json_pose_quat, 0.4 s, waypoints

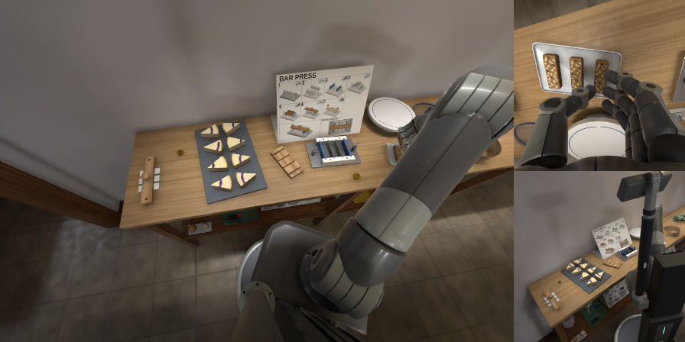R 687 -277 87, 1 -2 -100, -23 97 -2, 10, tips 0 -18 176, 30 16 178, 0 16 178, -30 16 178. Base. Camera 1 179 755, 44 16 -88, 34 -94 0
{"arm": {"position": [0.687, -0.277, 0.087], "rotation": [0.002, -0.118, 0.993, -0.010], "gripper": 0.010, "thumb": [0.000, -0.018, 0.176], "index": [0.030, 0.016, 0.178], "middle": [0.000, 0.016, 0.178], "ring": [-0.030, 0.016, 0.178]}, "base": [0.000, 0.000, 0.000]}

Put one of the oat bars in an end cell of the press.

{"arm": {"position": [0.685, -0.275, 0.045], "rotation": [0.002, -0.094, 0.996, -0.010], "gripper": 0.016, "thumb": [0.000, -0.021, 0.176], "index": [0.030, 0.019, 0.178], "middle": [0.000, 0.019, 0.178], "ring": [-0.030, 0.019, 0.178]}}
